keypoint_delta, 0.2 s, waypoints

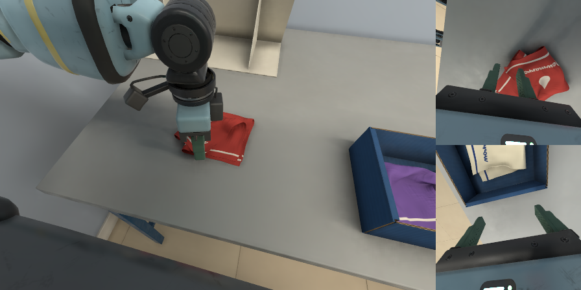R 580 248 82, 0 100 1, 23 -1 97, 100. L -36 328 227, 1 99 -11, -6 11 99, 34. Base. Head 14 55. Camera 362, 0 82 57, 100 0 0

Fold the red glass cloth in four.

R500500500 L501509501500501498497500498 B500500500
